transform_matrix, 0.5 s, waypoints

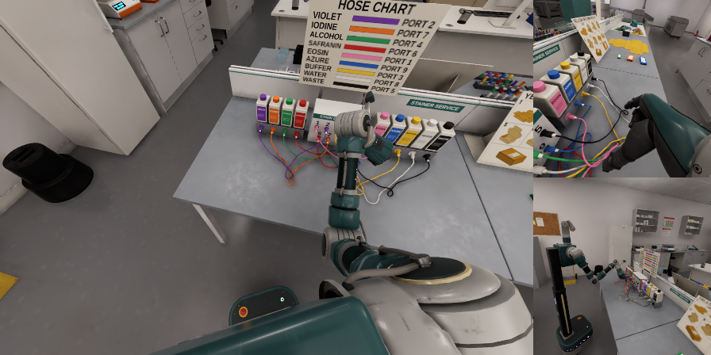R 456 -485 1009, 36 -29 -89, -63 -78 0, 71, tips 15 -11 123, 15 105 124, 7 44 74, -10 41 66, -21 39 60. Base. Head -15 56. Camera 122 -22 1513, 54 -14 -83, -26 -97 0
matrix: 0.688 -0.631 0.359 0.456 -0.560 -0.776 -0.290 -0.485 0.461 -0.001 -0.887 1.009; gripper: 0.071; thumb: 0.015 -0.011 0.123; index: 0.015 0.105 0.124; middle: 0.007 0.044 0.074; ring: -0.010 0.041 0.066; little: -0.021 0.039 0.060
base: 0.000 0.000 0.000
head: -0.262 0.978

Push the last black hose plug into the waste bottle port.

matrix: 0.688 -0.632 0.357 0.428 -0.558 -0.775 -0.295 -0.470 0.463 0.004 -0.886 1.041; thumb: 0.015 -0.012 0.123; index: 0.015 0.106 0.124; little: -0.021 0.039 0.059
base: 0.000 -0.001 0.000
